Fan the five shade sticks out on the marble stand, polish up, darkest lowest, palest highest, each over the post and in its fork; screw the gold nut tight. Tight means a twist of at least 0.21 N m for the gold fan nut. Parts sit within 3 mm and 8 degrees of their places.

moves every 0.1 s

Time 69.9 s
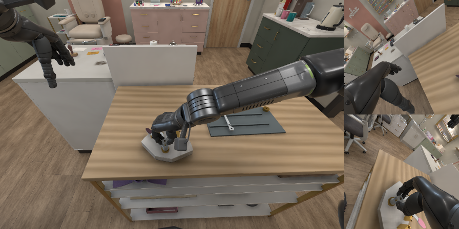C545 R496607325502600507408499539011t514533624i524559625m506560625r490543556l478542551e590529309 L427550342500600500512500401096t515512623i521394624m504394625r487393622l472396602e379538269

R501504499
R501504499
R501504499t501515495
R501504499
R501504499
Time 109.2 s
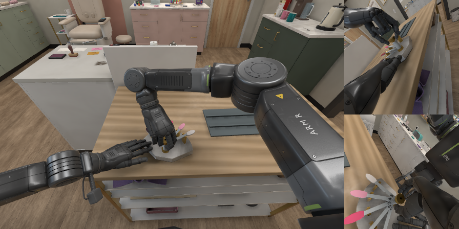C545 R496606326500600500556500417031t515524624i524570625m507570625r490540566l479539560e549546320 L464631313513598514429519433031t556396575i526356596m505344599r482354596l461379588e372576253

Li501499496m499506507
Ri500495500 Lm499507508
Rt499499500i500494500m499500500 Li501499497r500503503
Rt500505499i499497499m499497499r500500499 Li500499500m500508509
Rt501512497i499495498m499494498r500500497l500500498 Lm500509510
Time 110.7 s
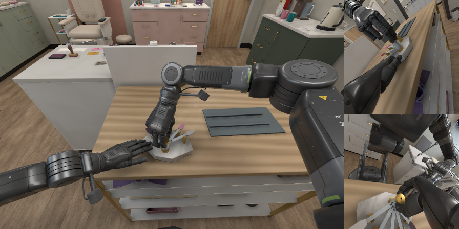C545 R496607326501600500444501417021t515528624i524564625m506565625r491541557l479541552e572546318 L464631313513598514429519432031t556396575i527356596m504345600r482355597l461379588e372576253

R502499499500555501500i498492498r499501499l500501499e548486485 Lm500514514r501503504
R502500500500556501500l500501499
R501499499501553501500e529469483 Lr501505505e502501505
R501499499501545501500m500491497r500502499 Lm500514513r500504504
R501500499500538500500e501453486 Lm500514514r500502502
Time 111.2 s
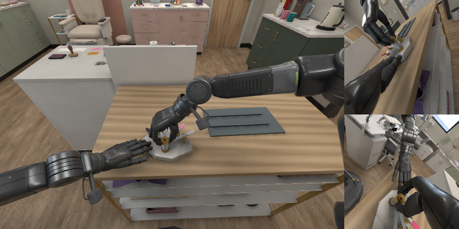C545 R496607326500600500400500493021t515529624i524564625m506566625r490542556l478542551e590534311 L464631313513598514429520433030t556396575i527356597m504346601r482356599l461379587e372577253

R501500499500532500500
R501499499500522500500 Lr501502502
R501499499500513500500 Lm500514514
R501500499501509499500 Li500500499r501502502l499498497
R501500499501508499500e475469491
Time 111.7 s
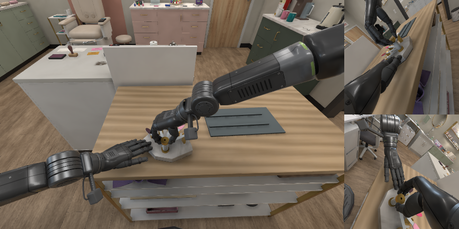C545 R496607326499600500403499525021t514529624i524564625m507566625r490543556l478542551e583516306 L464631313514598514429520433030t556396575i527356597m504346601r482356598l460379587e372577252

R501500499500508499500 Li500501500m500514513
R501500499500508499500 Li500500501
R502500499500508499500e475476489
R502500499500509499500e489490495 Lm500515514r500501501
R502500499500509499500t504516495e506505502 Lm500515514
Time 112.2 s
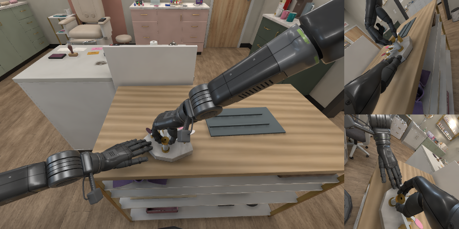C545 R496607326500600499408500540021t514529624i524564625m507566625r490543556l478542551e572504301 L464631313514598514429520433031t556396575i527356597m504346601r483356598l460379588e372577252

R502500499501509499500 L499506498i500502501m500516515
R502500499501508500500 Li500502502
R502500499500509500500 Li500501500
R501500499500520499500e510517508
R501500499500535498500
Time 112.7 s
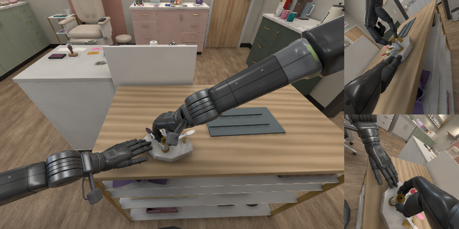C545 R496606326500600499422500562021t515529624i524565626m507566625r490543556l478542551e579512305 L464631313514598514429520433030t556396575i527357596m504346601r482356598l460379588e372576252

R501500499501547499500e486516514 Li500501501m500516515
R501500499501553499500 Li500499500
R500500499501556499500e453500511 Li500500501m500517515
R500500499501556499500e451506511 Lr500500501
R500499499501556499500e456520514 Lm501517516
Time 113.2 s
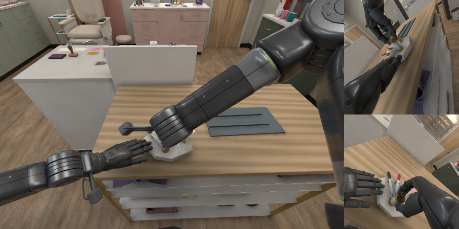C545 R496607326499600500505500600021t516529624i524565626m507566625r490543556l478542551e564516311 L464631313514598514429519433030t556396575i527356597m504346601r482355598l460379588e372577253

R501500499500556499500 Li500500499
R501500500499557499500 Lr500500499
R500499499500556499500e462512502 Li500500499m500517516r500501500
R500499499500546499500e469504498 Li500500501
R501499499500525499500 Li500500501m500518516r500500499
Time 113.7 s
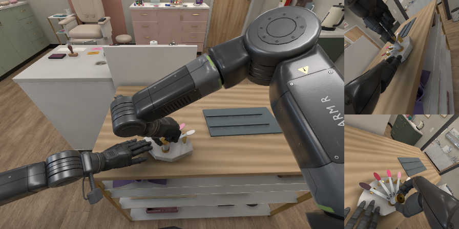C545 R496607326500600500582500557021t516529624i524565626m507566625r490543556l478542551e546524314 L464631313514598514429520433030t556396575i527356596m505346602r483356599l460379587e372577252

R501499499
Lr500499498
Rt500515496
R501499499500498500500t500508498i499495498m500495498 Lr500499497
R501499500500496500500t500501500i500499500m500499500 Lr500499497
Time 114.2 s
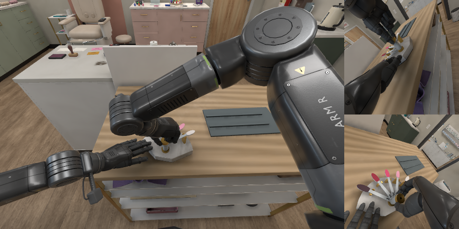C545 R496607326500600500583499556022t517529624i524565625m507566625r490543556l478542551e544524314 L464631313514598514429520433030t556396575i527356597m504347602r483356599l460379587e372577252

R501499500500492500500t500499500i500501500m500501500 Lr500498496
R501499500500486500500t500499500i500502500m500502500 Lr500498495
R501500500500475501500t500498500i500502500m500502500 Lr500497494
R501500500499460501500t499498500i500503500m500503500e524489498 Lr500496492
R502499500499448500500t499497500 Lm500517516r500499500l500498497
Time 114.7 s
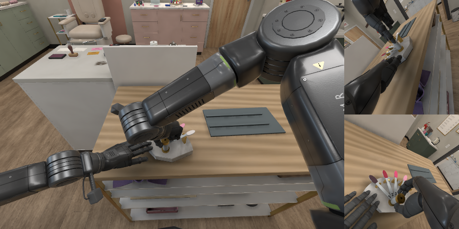C545 R496607326500600500549500587028t517526624i524569626m507569626r490543556l478542551e550522314 L464631313514598514429520433030t556396575i527356597m504346601r482353592l460378587e372577253

R502499500500443500500e550501501 Lr500502504
R502499500500442501500t499499500i500501500r500498504l500499503 Lr500502504
R502499500500442501500 Lr500502503
R501499500500443501500t499500500r500498507l501498506 Lm500518517
R501500500500445501500l500499503e547504488 Lr500501501
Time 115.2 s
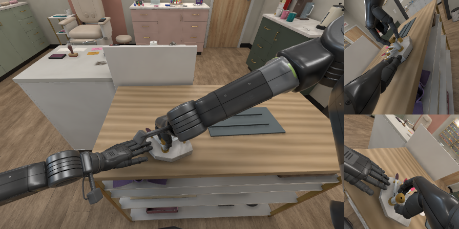C545 R496607326501600499451501587031t516524624i524570626m507570626r490541561l478540556e577524312 L464631313514598514429519433030t556396575i527356597m504346601r483355597l460379587e372577253

R501500501500451501500l500500503 Lm500518517
R501498501500462501500r500500502l500500502 Lm501518516
R500499501500471501500r500500502e507489492 Lm501517515
R500499501500475501500r500500502
R500499501500477501500l501500501e499491496 Lm501518516
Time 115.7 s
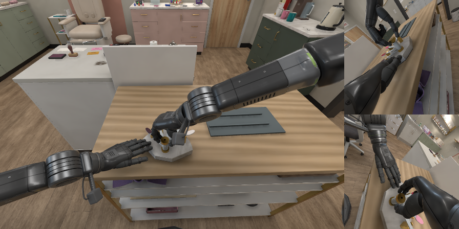C545 R496607326500600500410500543031t515524624i524570626m507570626r490541565l478540558e586520307 L464631313514598514429520433030t556396575i527356597m504346601r483355597l460379587e372577252

R500499502500477500500e507510502
R500499502500475500500e515531507
R500500501500474500500l500499501e519545509
R501500500500474500500r500500501
R501500500500473500500
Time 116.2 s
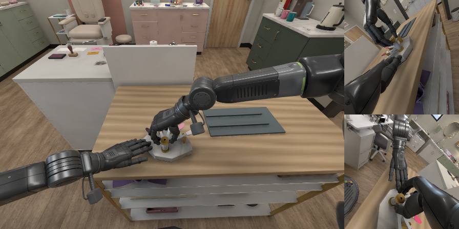C545 R496606326501600500400501500031t515524624i524570626m507570626r490541566l479539560e591534310 L464630313514598514429520433030t556396575i527356597m504346602r483355597l460379587e372576252

R500499501500466500500 Lm501519516
R500500501500458500500
R500500500500451500500e473528515
R500500500500446500500
R499499500500443500500e453511515 Lm501519517
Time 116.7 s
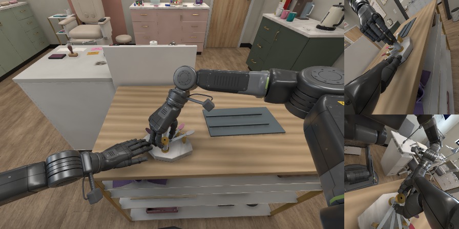C545 R496607326500600500432500427031t515524624i524570626m507570626r490541566l479539560e582549316 L464631313514598514429520433030t556396575i527356597m504347602r483355597l460379587e372576252

R499500500500442500500 Lm501519517
R499499500500442500500e445502510
R500501500500442499500
R500499500501442499500e451494502
R500499500502443499500e456488499
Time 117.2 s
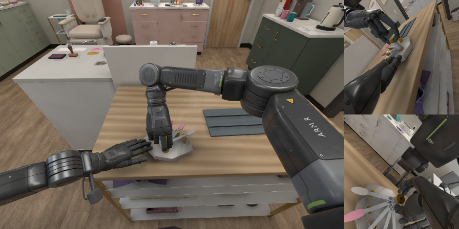C545 R496607326499600499528499404031t515524624i524570626m507570626r490541566l479539560e557551320 L464631313514598514429520433030t556396575i527356597m505346602r483355597l460379587e372577252

R500499500502455499500e468482497 Lm500519517
R501500500501476499500
hold
R502499501
hold
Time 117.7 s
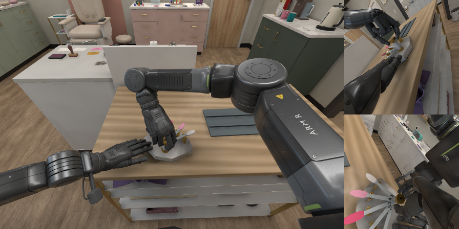C545 R496607326500600499556500417031t515524624i524570626m507570626r490541566l479539560e549546320 L464631313514598514429520433030t556396575i527356597m505346602r483355597l460379587e372577253

hold
hold
R501500501 Lm500520518
hold
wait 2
Rt500504500i500493500m500494500
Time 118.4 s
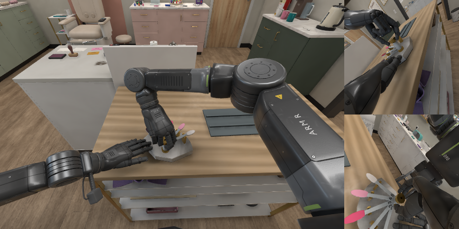C545 R496607326500600500556500417031t515524624i524570626m507570626r490541566l479539560e548546320 L464631313514598514429520433030t556396575i527356597m504346602r483355597l460379587e372576252

hold
Rt500504500i500493499
R500499500t499504500i499499499m500500499 Lm500520517
Rt500503500i499496499m499497499
Rt500509498i499493499m499493498r500500498l500501498
Rt501514495i499488497m499489496r500500497l501500497
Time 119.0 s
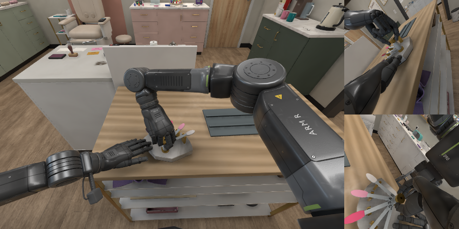C545 R496607326500600500556500417022t515529624i524565626m506566626r490541565l479539559e548547320 L464630313514598514429520433030t556396575i527356597m504347602r483355597l460379587e372577252

Rt501515495i498488497
R500499500500509500500t501516495i498488496m500489496r500500497l501501497
R500499500500525500500r500500497l501500497e514501501
R500499500500540500500
R501499501501550501500i498489497r500500497l500500498e537501501
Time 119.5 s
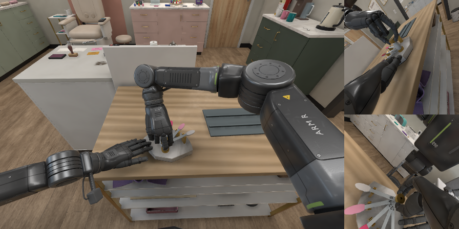C545 R496607326501600500520500402021t515529624i525564626m507565626r490540561l479539555e553547320 L464631313514598514429520433030t556396575i527356597m504347602r483355597l460379587e372577253

R501499501500555501500 Lm501519516
R501499501500556501500r500501497l500500498e548497496
R501499501500557500500
R501499501500557500500r500501498l500501498e551490488
R501499501500557501500
